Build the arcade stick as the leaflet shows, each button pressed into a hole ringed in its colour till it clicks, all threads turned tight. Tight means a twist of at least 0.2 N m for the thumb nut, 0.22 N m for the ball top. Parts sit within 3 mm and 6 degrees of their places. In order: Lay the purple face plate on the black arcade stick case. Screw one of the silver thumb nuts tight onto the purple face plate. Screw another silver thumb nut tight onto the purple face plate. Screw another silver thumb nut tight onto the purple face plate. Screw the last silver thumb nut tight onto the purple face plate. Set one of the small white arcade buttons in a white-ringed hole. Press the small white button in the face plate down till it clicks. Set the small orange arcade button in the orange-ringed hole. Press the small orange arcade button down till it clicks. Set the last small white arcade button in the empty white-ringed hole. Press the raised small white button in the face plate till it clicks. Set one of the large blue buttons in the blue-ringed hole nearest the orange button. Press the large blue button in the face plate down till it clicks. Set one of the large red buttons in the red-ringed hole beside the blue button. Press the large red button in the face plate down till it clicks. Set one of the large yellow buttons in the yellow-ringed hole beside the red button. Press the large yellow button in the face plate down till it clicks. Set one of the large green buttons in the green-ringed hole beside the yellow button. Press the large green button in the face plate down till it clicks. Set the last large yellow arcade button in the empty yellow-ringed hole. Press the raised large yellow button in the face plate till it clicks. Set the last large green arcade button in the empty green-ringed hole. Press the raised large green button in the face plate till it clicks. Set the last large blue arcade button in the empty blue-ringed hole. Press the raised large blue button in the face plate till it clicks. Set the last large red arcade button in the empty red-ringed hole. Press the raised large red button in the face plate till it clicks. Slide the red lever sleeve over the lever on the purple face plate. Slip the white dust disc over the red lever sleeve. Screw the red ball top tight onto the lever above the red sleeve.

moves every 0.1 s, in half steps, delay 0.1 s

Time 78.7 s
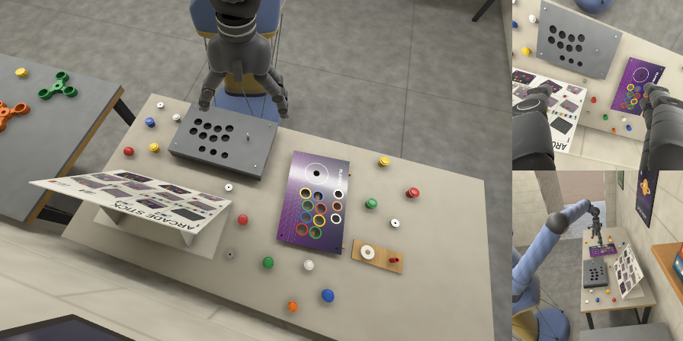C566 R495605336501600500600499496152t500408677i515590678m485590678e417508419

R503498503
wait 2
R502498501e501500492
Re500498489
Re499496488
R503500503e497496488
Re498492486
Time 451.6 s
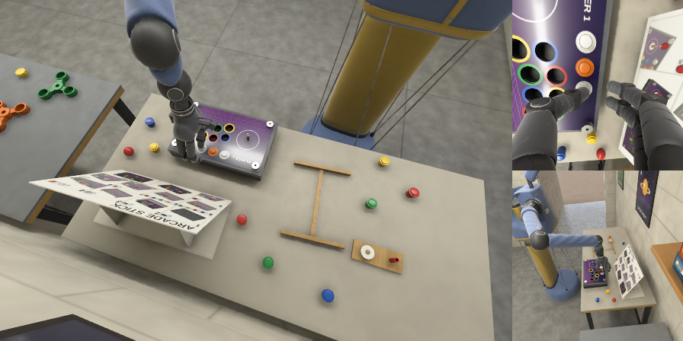C566 R452668341497599487473487405027t500474676i515525678m485524678e440538450

Rt500499501
R502500501t500492502i500506500m500506500
R502492501t500491502
R497484507t500490501
R488476517t500492501
R472476529502500501500t500499499
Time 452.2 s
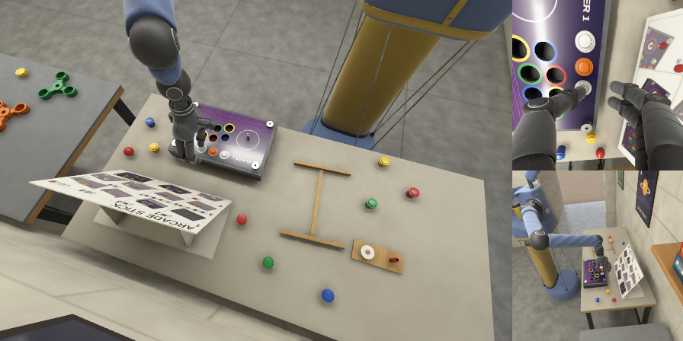C566 R451667341497599487473487405040t500467677i515530678m485530678e440538451

R454482543504500500500t500503499
R435488557e499494546
R416492570505500498500
R410494578505500498500
R408496579507502499500t500501500
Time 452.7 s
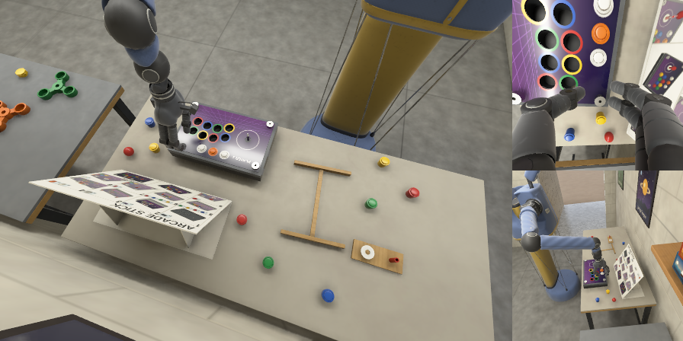C566 R434663355498600490473490404041t500467676i515531678m485530678e440537466

R409498580507500499500
R411502576507500499500
R418508571506500501500
R428514562506500501500e501502512
R446522548506500501500
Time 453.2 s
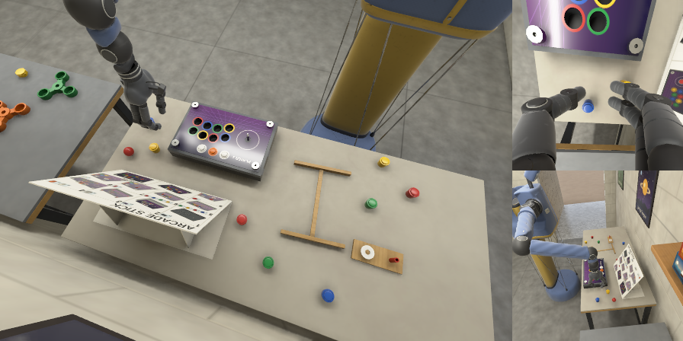C566 R411665375499600495473495404040t500468676i515531678m485530678e441538477

R461528533506500501500
R479528521
R493524510504500500500
R500518504
R503510499
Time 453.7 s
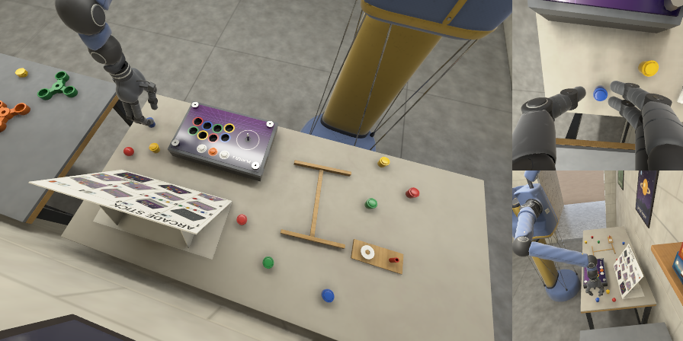C566 R403673382501600500473500404040t500468676i515531678m485530678e440540474

hold
hold
hold
R497500501
R488504501
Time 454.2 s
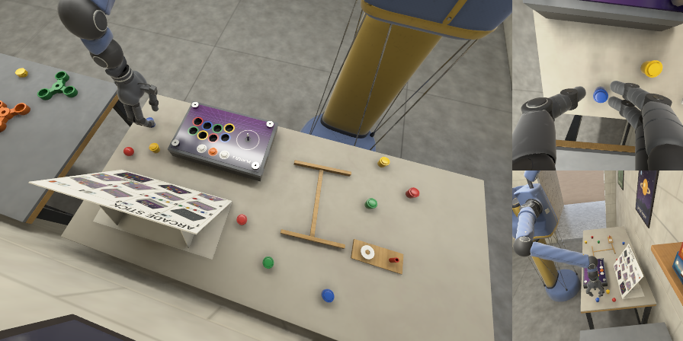C566 R402674382500600500473500404040t500468676i515531678m485530678e440540473

R479512502
R475518502
R484522502
R496524500
R502520501
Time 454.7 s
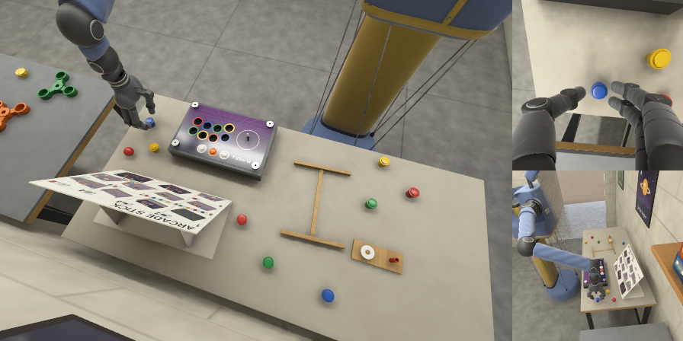C566 R397680382501600500473500404040t500468676i515531678m485530678e440542469

R502512501
R502506501
R504502502
hold
hold
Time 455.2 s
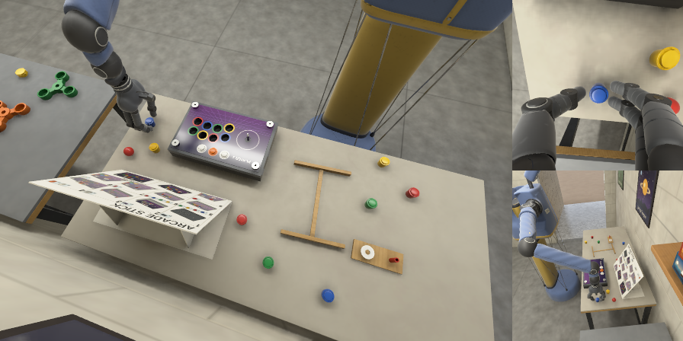C566 R397683382500600500473500404040t500468676i515531678m485530678e440543469

R502496501
hold
Rt500504500i500497500m500496500
Rt500511500i500489500m500489500
Rt500503500i500498500m500498500
Rt500502500i500499500m500498500
Ri500496500
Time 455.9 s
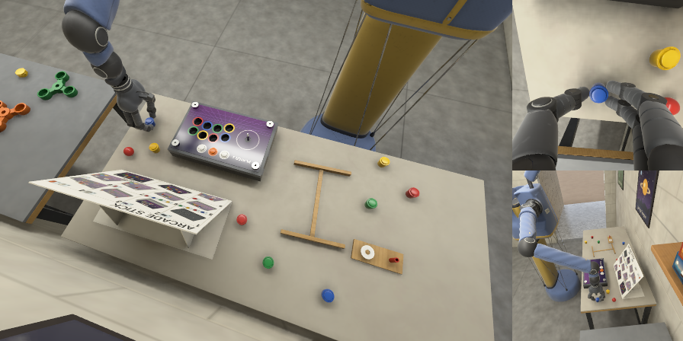C566 R397683382500600500473500404029t500474677i515526678m485525678e440543469

Ri500496500m500499500
Ri500496500
Rt500502500i500500499m500499500
Rt500505498i500498499m500497499
Rt500504499i500499500
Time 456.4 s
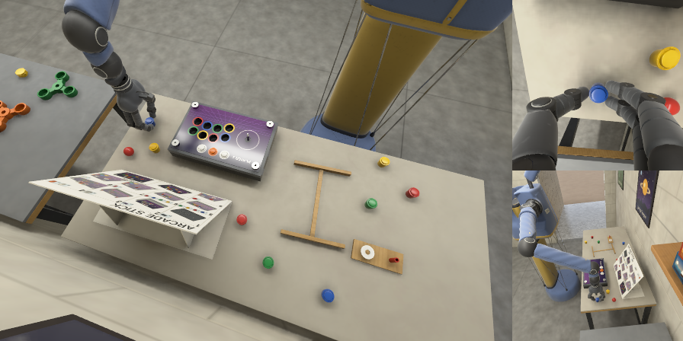C566 R397683382500600500473500404026t500475676i515523678m485524678e440543469

R504494502i500498500
R504486502500496500500t500503499i500497499m500497499
R504472500500490500500t500504499i500496499
R510452498500482500500
R520434496500478500500t500505499i500496499m500496499e500480511
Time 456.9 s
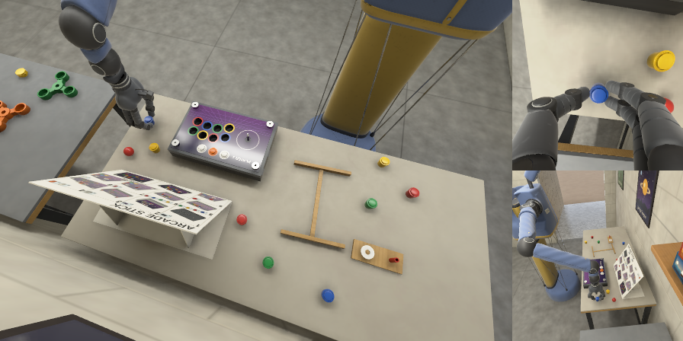C566 R398678382500600500480500402025t500475676i515523678m485524678e440542471

R542422490500474500500e500472515
R565424481500470500500t500506498i500495499m500495499
R591442473500468500500t500507498
R610462466503464499500m500495499
R618478461503462499500t500507498i500494498m500494499
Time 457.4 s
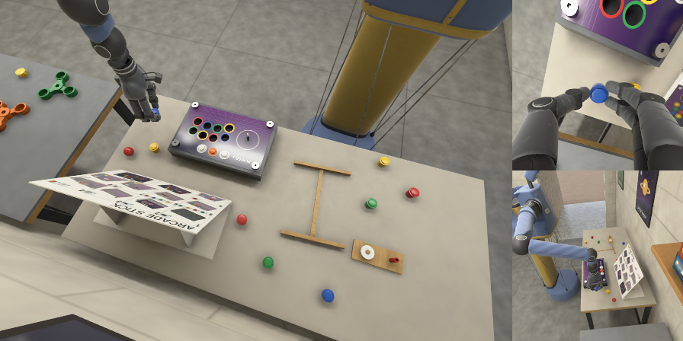C566 R416662376499600499507499400024t500476676i515523678m485524678e440537475

R621490460501462498500e498492471
R625498461501462498500e497492462
R622496462501462498500e497494457
R622498462501462498500e498498451
R618500465499464497500e500496452
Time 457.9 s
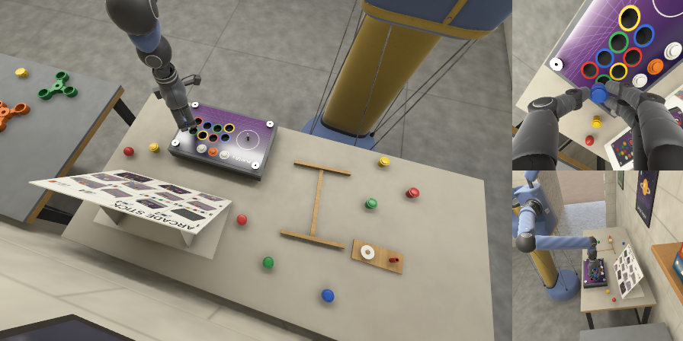C566 R447661366499600500541500409024t500476676i515522678m485523678e440535466

R609500468499464497500
R592498471501468498500
R574502476501472498500
R560506483500476500500
R539510491498480499500
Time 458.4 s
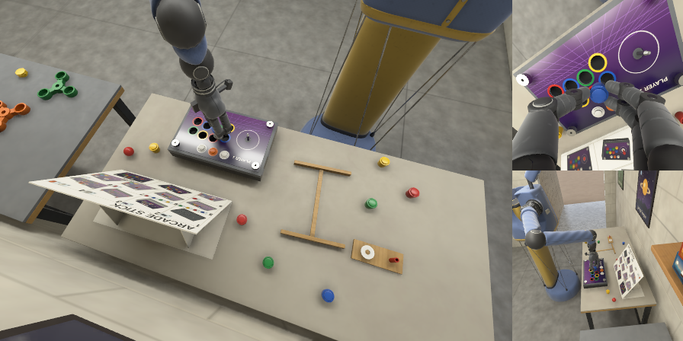C566 R470663359499600500564501423024t500476676i515522678m485523678e440534453

R524510495499486497500
R512510499
R504506500500498500500
hold
hold
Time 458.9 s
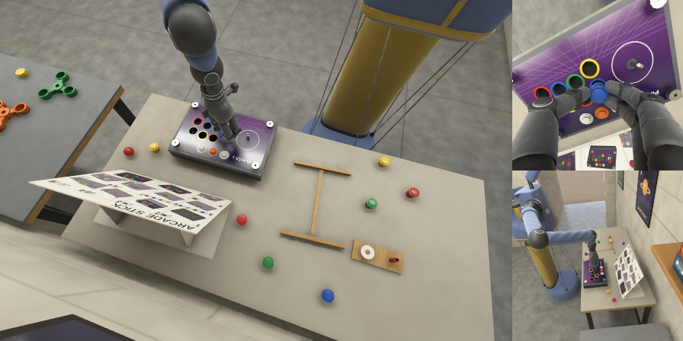C566 R473665358500600500569500428024t500476676i515522678m485523678e440535451

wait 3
R504498502
R504502502
R504504502
R502506501
R502506501
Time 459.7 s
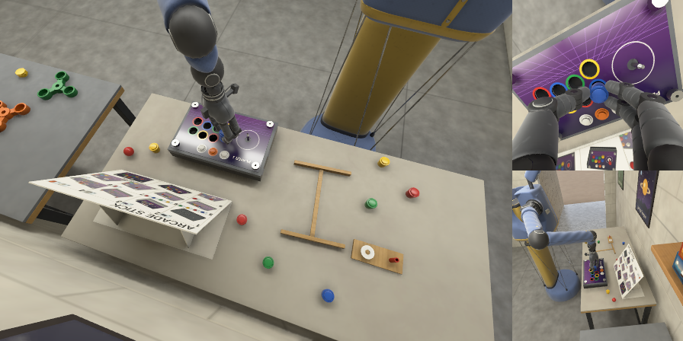C566 R473667358500600500569500428024t500476676i515522678m485523678e440536451

R504506502
R504504502
R502504501
R502504501
R504504502
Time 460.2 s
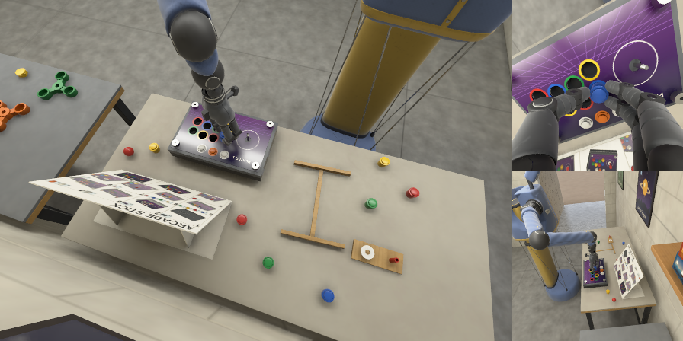C566 R473669358500600500569500428024t500476676i515522678m485523678e440537450

R504504502
hold
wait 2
Rt500503499i500497499m500497499
Rt500501500i500499500m500499500
Rt500499500i500502500m500502500
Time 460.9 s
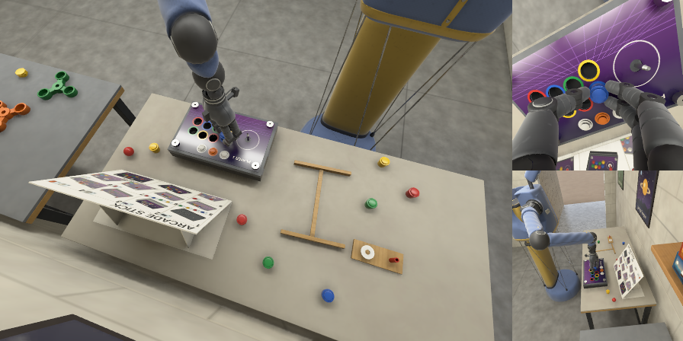C566 R473670358500600500569500428024t500476676i515522678m485523678e440537450

Rt500498500i500503500m500503500
Rt500496500i500504500m500504500
hold
hold
Ri500501500
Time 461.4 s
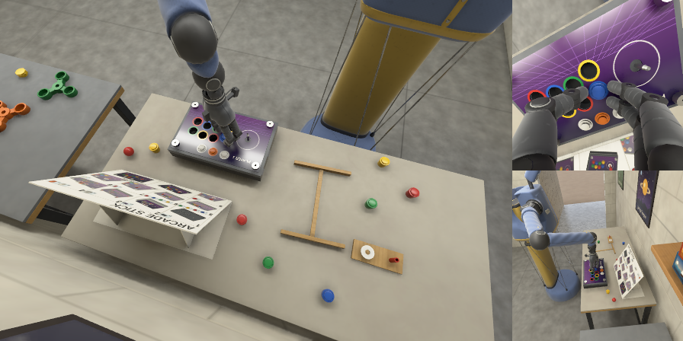C566 R473670358500600500569500428034t500471677i515527678m485528678e440537450

R502494501i500501500
R502488501
R506484496498500499500
R514482489497500497500
R519484482495500496500
R523488478492500494500
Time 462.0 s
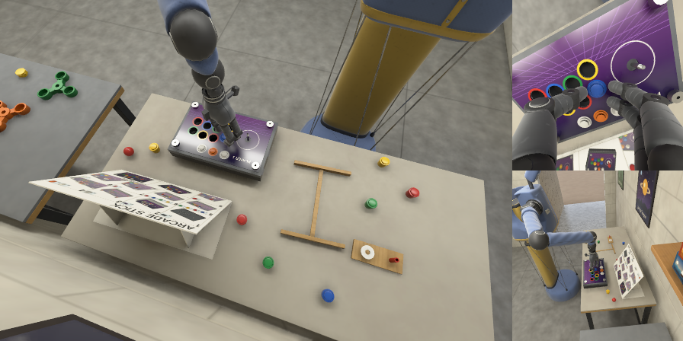C566 R474667356502600499569498428034t500471677i515528678m485528678e440537450

R522496481491500491500
R516504488491500491500
R508508497493500492500
R504508502493500492500
R502506501t500499500
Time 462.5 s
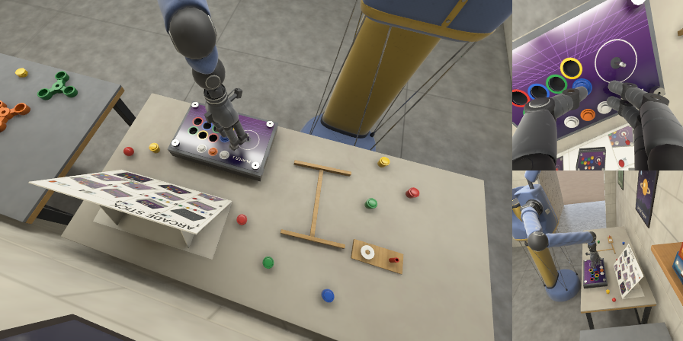C566 R477668353508599492569489428034t500471676i515528678m485528678e440539455

R504508502
hold
Rt500498501
hold
hold
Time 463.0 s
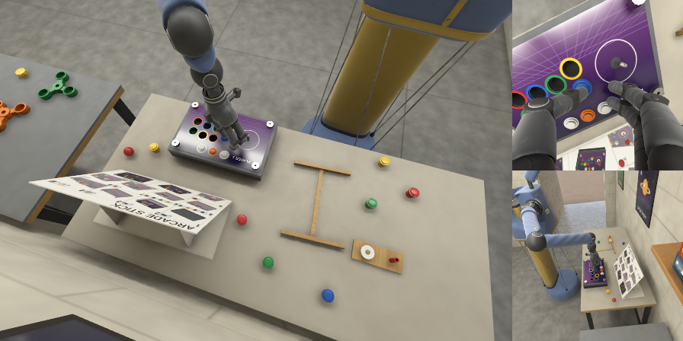C566 R477668353508599491569488429034t500472676i515528678m485528678e440539455

R504496502t500495502i500503500m500503500
R503486497t500494502e498492510
R506478487498504499500t500494502
R509474471500510500500t500498500
R514482445502516501500t500501499
R517486418503520503500t500502499
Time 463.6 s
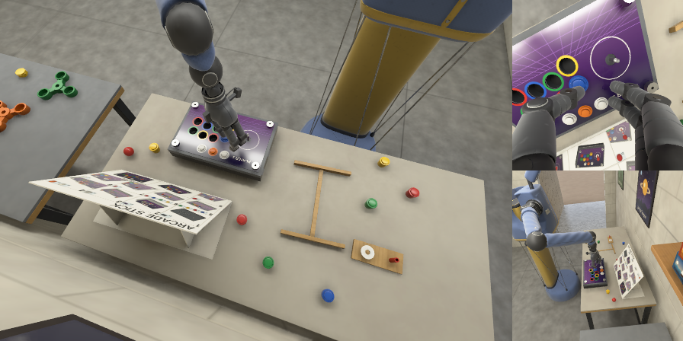C566 R478664348509599490565487425042t500466678i515530678m485531679e440537449

R522492396505524504500e516490385
R524494383505528504500e524490373
R524494377505530504500
R526496378505532504500
R524500382505532504500
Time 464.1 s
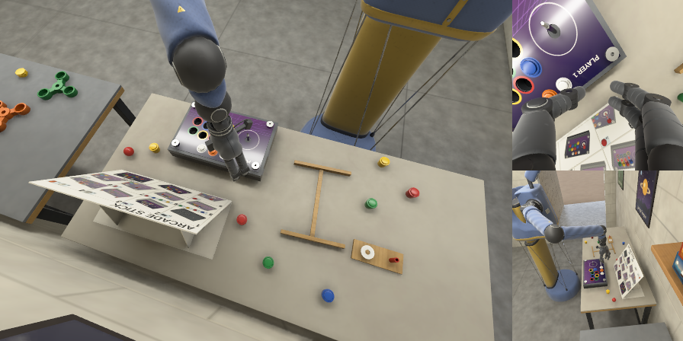C566 R482663322505600493548491413041t500467677i515531678m485531679e445535423

R524502383505532504500e551508376
R521510393505532504500
R520516410505530504500
R516526435503526503500
R509530456501522503500
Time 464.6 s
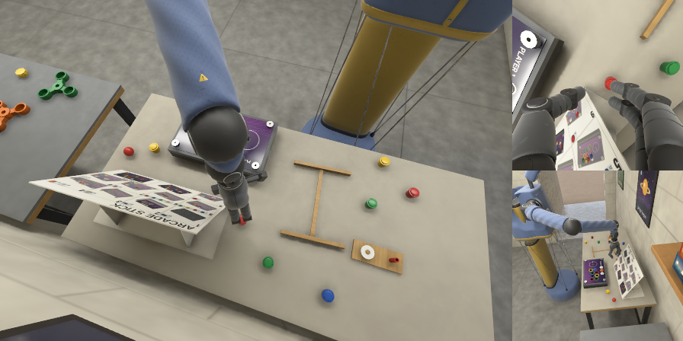C566 R488667292501600499519498402041t500467677i515531678m485531679e461540389

R505530480501518503500
R502524495502512501500
R502514501500508500500
R504506502
R504502502499500502500
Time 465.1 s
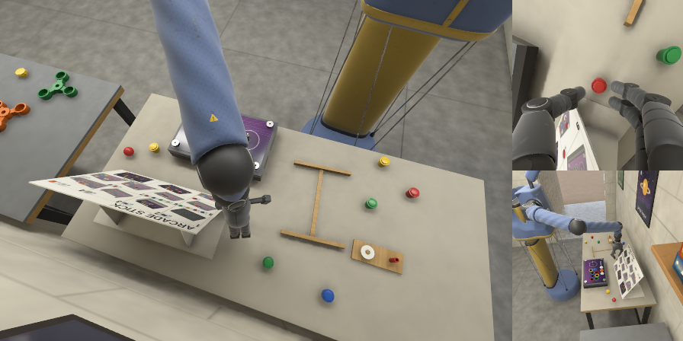C566 R489673287501600500507500400041t500467677i515531678m485531679e463544384

R502498501
hold
hold
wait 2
R502504501
R503514499
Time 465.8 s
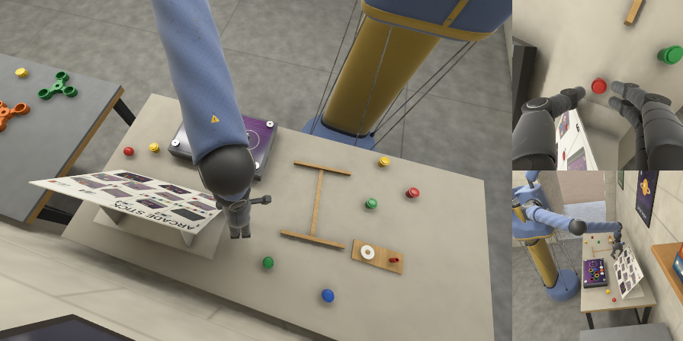C566 R489674287500600500507500400041t500467677i515531678m485531679e464545384

R503526499e509514491
R502530501
R504526502
R504516502
R504508502
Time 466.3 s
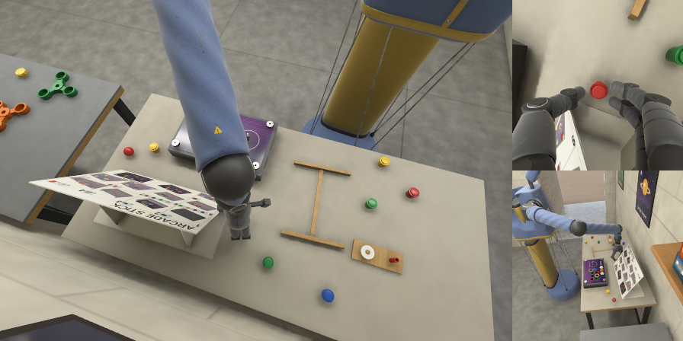C566 R489681287500600500507500400041t500467677i515531678m485531679e465548382

R501504503
R502500501
hold
hold
Rt500509500i500491500m500491500
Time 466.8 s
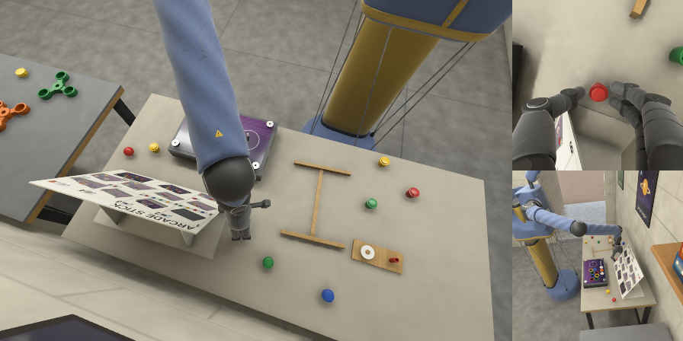C566 R489682287500600500507500400041t500467677i515531678m485531679e465549382

Rt500502499i500498499m500498499
Rt500505499i500496499m500495499
Rt500505500i500495500m500494500
Rt500504500i500496500m500496500
Rt500504500i500496500m500495500
